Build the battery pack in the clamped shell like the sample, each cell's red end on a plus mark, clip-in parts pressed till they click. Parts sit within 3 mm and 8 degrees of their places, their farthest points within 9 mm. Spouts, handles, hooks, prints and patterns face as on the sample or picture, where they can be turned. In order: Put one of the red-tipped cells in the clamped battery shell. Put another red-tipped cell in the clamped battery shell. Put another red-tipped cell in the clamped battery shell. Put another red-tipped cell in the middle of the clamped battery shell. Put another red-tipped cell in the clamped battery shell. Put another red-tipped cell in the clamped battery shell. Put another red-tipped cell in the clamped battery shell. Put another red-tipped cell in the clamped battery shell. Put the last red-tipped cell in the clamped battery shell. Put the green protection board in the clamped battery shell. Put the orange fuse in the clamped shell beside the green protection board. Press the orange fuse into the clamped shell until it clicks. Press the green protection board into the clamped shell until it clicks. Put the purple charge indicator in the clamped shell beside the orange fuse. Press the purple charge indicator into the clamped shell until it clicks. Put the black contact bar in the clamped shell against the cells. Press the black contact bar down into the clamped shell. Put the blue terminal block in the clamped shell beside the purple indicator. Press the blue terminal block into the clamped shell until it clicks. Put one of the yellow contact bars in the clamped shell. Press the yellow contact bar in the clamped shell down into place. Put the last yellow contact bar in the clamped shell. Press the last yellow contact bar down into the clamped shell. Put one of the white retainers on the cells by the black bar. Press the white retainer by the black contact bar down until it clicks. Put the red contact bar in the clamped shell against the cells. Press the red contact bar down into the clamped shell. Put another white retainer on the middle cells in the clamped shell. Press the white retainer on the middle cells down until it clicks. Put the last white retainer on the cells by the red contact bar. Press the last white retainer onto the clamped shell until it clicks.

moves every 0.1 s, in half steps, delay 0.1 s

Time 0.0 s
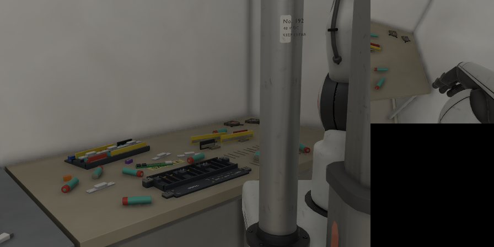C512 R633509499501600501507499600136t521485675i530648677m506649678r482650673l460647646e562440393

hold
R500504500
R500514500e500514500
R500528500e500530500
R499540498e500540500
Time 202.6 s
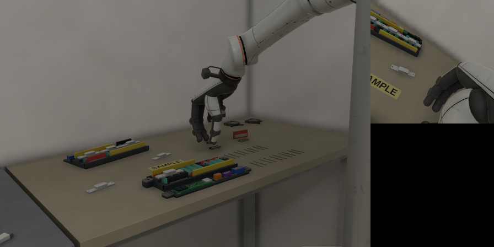C512 R515573532499600499445500584029t521542677i534592678m509592678r486557594l470555584e582478419

R552496591502504499500
R552498591502504499500
R552498593502506499500
R554498593
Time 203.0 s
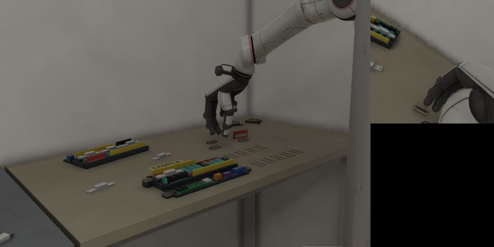C512 R527573553500600500448500585029t521542677i534592678m509592678r486557594l470555584e582484433

R554498593504504501500
R554500593504506501500
R551502589502506499500
R547510584502504499500
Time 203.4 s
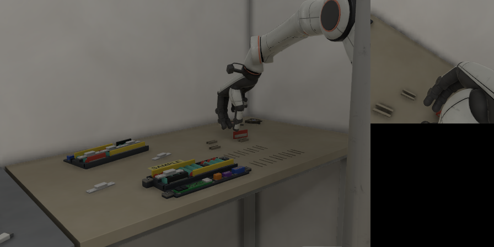C512 R539573574500600500451500587029t521542677i534592678m509592678r486557594l470555584e583493448

R540518572
R529514548504502501500
R516506525
R507498508502502499500
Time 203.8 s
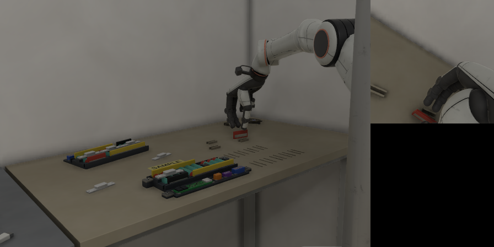C512 R547577589500600500453500588029t521542677i534592678m509592678r486557594l470555584e584506460

hold
hold
hold
hold
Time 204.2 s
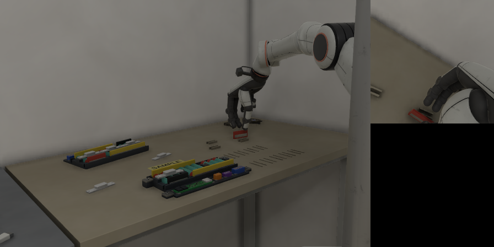C512 R548577591500600500453500588029t521542677i534592678m509592678r486557594l470555584e584508461

hold
hold
R501496498
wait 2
R501498498
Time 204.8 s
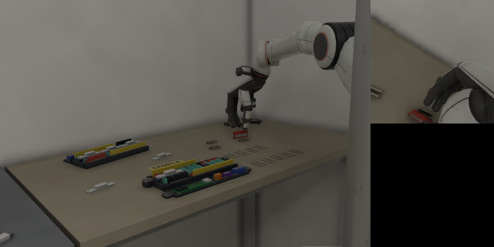C512 R548577590500600500453500589029t521542677i534592678m509592678r486557594l470555584e584507461

hold
R501500498t500504500i500495500m500495500
R501510498t500505500i500494500m500494500
R501518498502500501500i499494500m500494500
R501520496t500504500i499494499m500494499
R503514497t500504500i500494500m500494500
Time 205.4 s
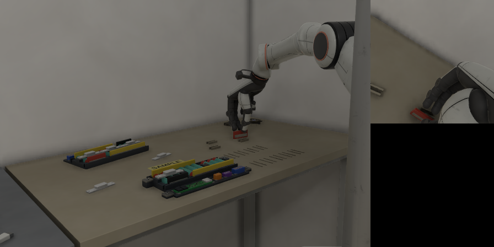C512 R548580590500600501453499588018t521546677i534585678m509585678r486557594l470555584e584507461

R501512498t500504500i500495500m500494500
R502510499t500504500i500495500m500495500
R501504498t500504500i500494500m500494500
Rt500504500i500494500m500494500
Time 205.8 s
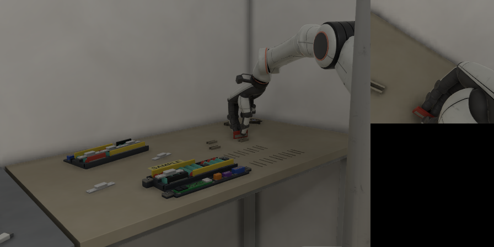C512 R548583590500600501453499588006t522551677i534579678m509578678r486557594l470555584e584507461

Rt500501500i500499500m500499500
Rt500505498i499499498m500499498r500500499l500500499
Rt501509497i499498498m500498497r500500496l501501496
hold
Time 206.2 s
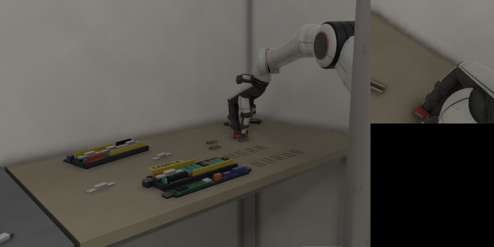C512 R548583590500600501453499589003t522552676i534577678m509577678r486557593l469555584e584507461

Ri499496499m499496498r500500496l501501496
R501494498t500506498r500500496l501501496
R501486498r500500496
R501472496m500496499r500501496l500501497
